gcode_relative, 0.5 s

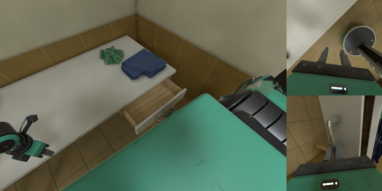R 367 -421 702, 77 7 -63, 63 6 78, 12. L 443 238 963, 1 0 -100, -72 -69 0, 40. Base. Head -34 54. Camera 116 -42 1539, 48 -33 -82, -56 -83 0

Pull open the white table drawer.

T1 G91 G1 X-44.6 Y-3.8 Z0.0 A0.0 B0.0 C0.0 S0.3
